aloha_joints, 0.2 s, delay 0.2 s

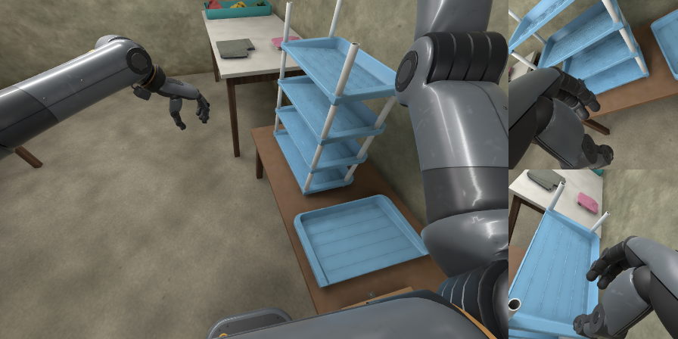R joints 90 39 12 52 8 -111 -2, 646 -441 1349, 0 0 -100, 97 -22 1, 46, tips 17 15 124, 26 78 124, 6 78 125, -13 40 67. L joints 74 56 -60 93 99 -61 -16, 638 78 1035, 0 0 -100, -42 91 0, 46, tips 17 -15 123, 26 -78 124, 6 -78 124, -15 -78 121. Torso joints 646. Base. Head -10 50. Camera 126 -13 1397, 63 -11 -77, -17 -98 0
[1.289, 0.976, -1.048, 1.618, 1.724, -1.063, -0.285, 0.48, 0.017, -0.015, 0.123, 0.026, -0.078, 0.124, 0.006, -0.078, 0.124, -0.015, -0.078, 0.121, 1.570, 0.679, 0.215, 0.907, 0.146, -1.932, -0.026, 0.48, 0.017, 0.015, 0.124, 0.026, 0.078, 0.124, 0.006, 0.078, 0.125, -0.013, 0.040, 0.067, 0.646, 0.000, 0.000, 0.000, -0.175, 0.873]

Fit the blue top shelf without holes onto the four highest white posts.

[1.291, 0.973, -1.047, 1.613, 1.725, -1.066, -0.286, 0.48, 0.017, -0.015, 0.123, 0.027, -0.078, 0.124, 0.006, -0.078, 0.124, -0.015, -0.079, 0.121, 1.580, 0.681, 0.210, 0.891, 0.148, -1.927, -0.027, 0.48, 0.017, 0.015, 0.123, 0.026, 0.078, 0.124, 0.006, 0.078, 0.124, -0.013, 0.040, 0.067, 0.636, 0.000, 0.000, 0.000, -0.176, 0.873]
